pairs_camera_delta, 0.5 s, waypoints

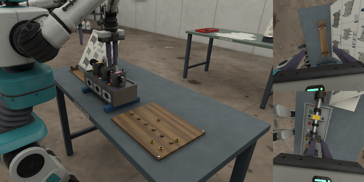R -125 -145 1059, -1 90 43, 78 -26 57, 22. L -412 -293 1276, -1 90 43, 80 -25 54, 128. Base. Camera 504, 1 -90 -43

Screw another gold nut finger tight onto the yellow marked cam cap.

R: position x=+12 y=-13 z=-22 rotation rx=+0.1 ry=-7.4 rz=-3.5 | L: position x=+0 y=+0 z=+0 rotation rx=-0.1 ry=+0.0 rz=+0.0
